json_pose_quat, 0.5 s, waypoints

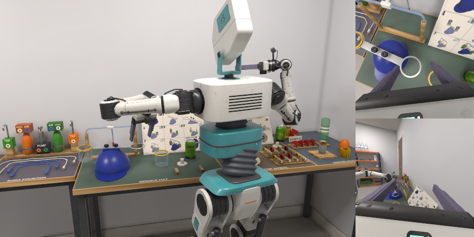R 350 -234 552, 58 81 -7, 81 -58 -7, 128. L 462 326 180, 38 11 -92, 27 -96 0, 107. Base. Camera -1049 713 693, 89 -37 -26, -38 -92 -1
{"right": {"position": [0.350, -0.234, 0.552], "rotation": [0.336, -0.662, -0.312, -0.593], "gripper": 0.128}, "left": {"position": [0.462, 0.326, 0.180], "rotation": [0.028, -0.971, -0.132, -0.197], "gripper": 0.107}, "base": [0.000, 0.000, 0.000]}

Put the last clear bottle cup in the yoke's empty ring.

{"left": {"position": [0.431, 0.223, 0.143], "rotation": [0.011, -0.982, -0.068, -0.175]}}
